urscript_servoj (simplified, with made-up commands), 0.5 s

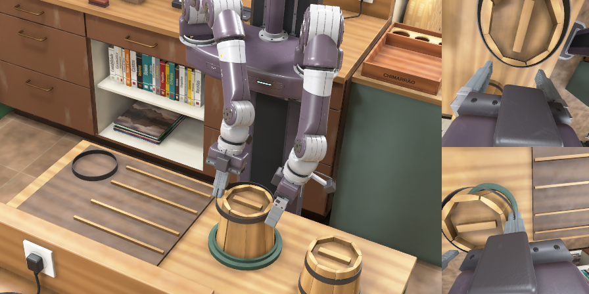R joints -40 56 11 73 -24 34 53, 498 113 955, 26 -8 -96, 9 -99 11, 2. L joints 19 52 5 94 27 36 -128, 482 275 953, 3 -28 -96, -100 -9 0, 94. Torso joints 814. Base. Camera 1797 761 2149, -72 -36 -59, -47 88 3
right: servoj([-0.7005, 0.9795, 0.1935, 1.2665, -0.4212, 0.5883, 0.9317])
right: rq_move(249)
left: servoj([0.3402, 0.9156, 0.0869, 1.6386, 0.4775, 0.6222, -2.2274])
left: rq_move(0)
set_torso([0.814])
set_base([0.000, 0.000, 0.0000])

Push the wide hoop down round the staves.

right: servoj([-0.6936, 0.9771, 0.2022, 1.2743, -0.4282, 0.5708, 0.9345])
right: rq_move(255)
left: servoj([0.3087, 0.9117, 0.0960, 1.6466, 0.4984, 0.6029, -2.2173])
set_base([0.000, 0.000, -0.0002])
